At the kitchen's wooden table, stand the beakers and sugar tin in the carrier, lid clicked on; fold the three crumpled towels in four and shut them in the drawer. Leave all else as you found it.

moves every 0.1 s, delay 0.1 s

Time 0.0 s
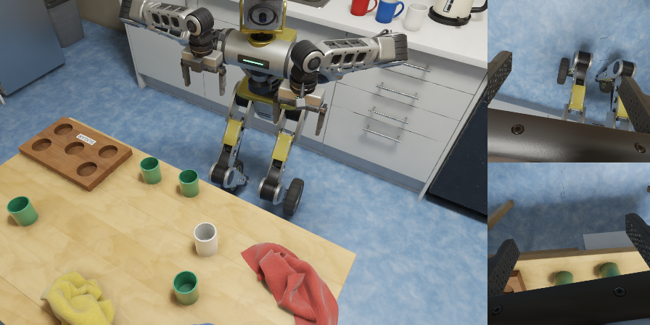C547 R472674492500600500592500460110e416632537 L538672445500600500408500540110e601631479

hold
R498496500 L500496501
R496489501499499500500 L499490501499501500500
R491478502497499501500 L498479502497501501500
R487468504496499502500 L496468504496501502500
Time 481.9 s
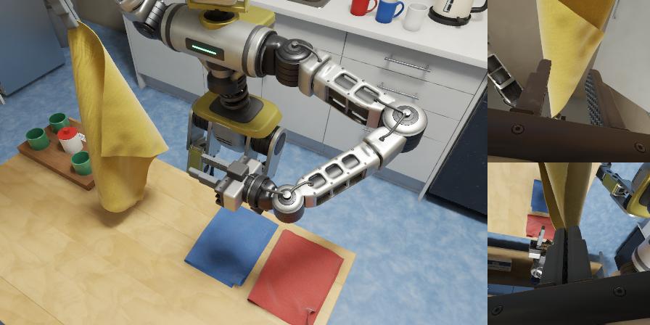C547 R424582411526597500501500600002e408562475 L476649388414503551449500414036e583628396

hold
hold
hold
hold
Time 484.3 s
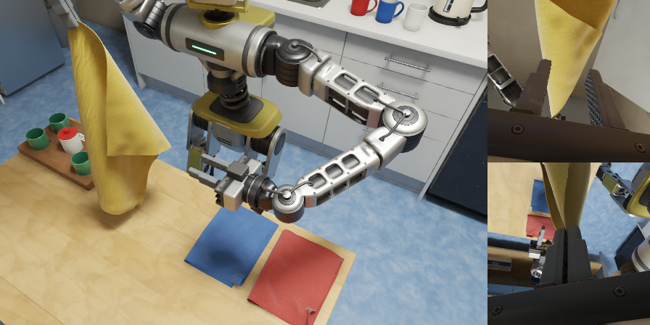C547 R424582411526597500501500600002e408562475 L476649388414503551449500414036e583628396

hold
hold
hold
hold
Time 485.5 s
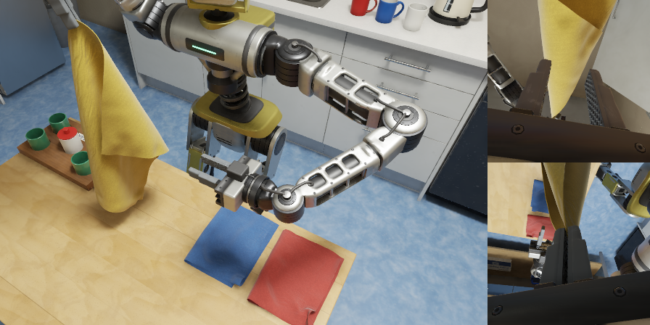C547 R424582411526597500501500600002e408562475 L476649388414503551449500414036e583628396

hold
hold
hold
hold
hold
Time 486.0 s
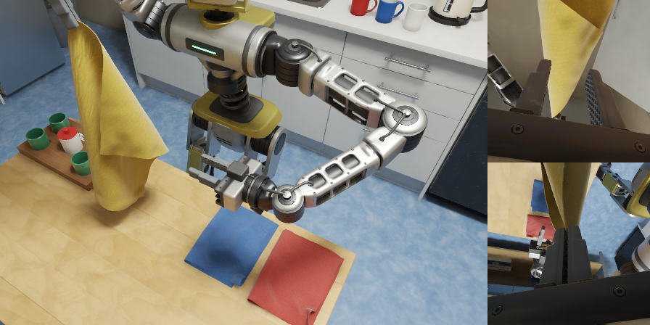C547 R424582411526597500501500600002e408562475 L476649388414503551449500414036e583628396

R501500500500499501500
R501500500500498503500
R502501501499495505500
R502501501499493507500
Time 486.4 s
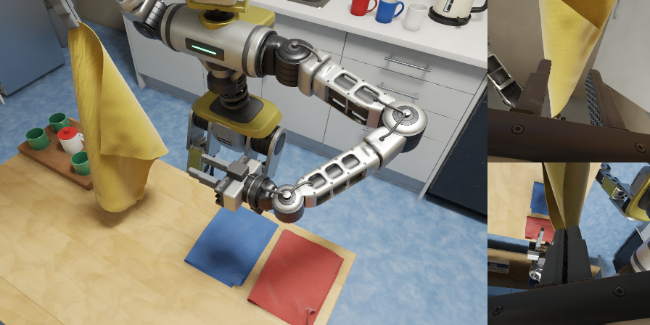C547 R425582411523597500498500600002e409562475 L476649388414503551449500414036e583628396

R502501501499491509500
R502501500498489511500
R503501500498487511500
R503501501498487512500
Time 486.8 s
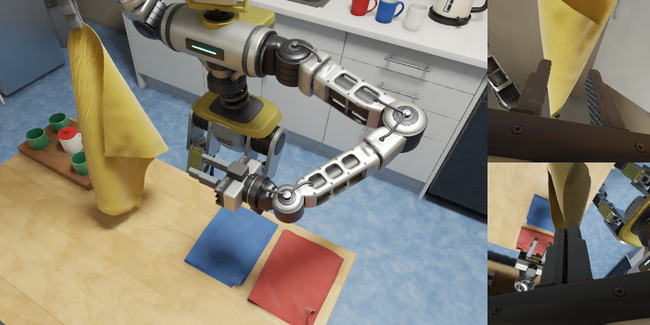C547 R426583411507600500480501598002e414560475 L476649388414503551449500414036e583628396

R503501501497487512500e511493507
R503500501496487511500
R503500501495487511500
R502500500495487511500
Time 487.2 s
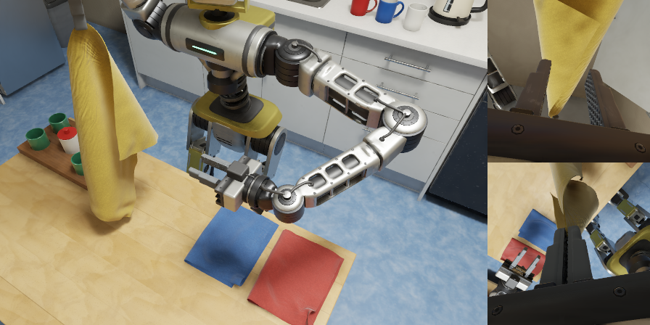C547 R427583412489599495461501592002e417557479 L476649388414503551449500414036e583628396

R503500500495487510500
R503500500494487510500
R503500501494487510500
R503499501493487510500
